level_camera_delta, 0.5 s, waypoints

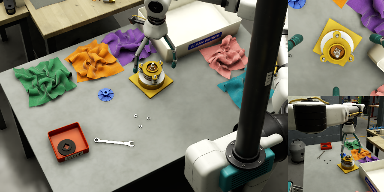R 104 1335 1090, 0 100 0, 74 0 67, 146, tips 0 -79 202, 69 40 203, -69 40 203. Base. Camera 1468, 5 82 57, 100 -6 0

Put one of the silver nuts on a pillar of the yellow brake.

R498500492500500500526t500488497i510505497m490505497 B500500500
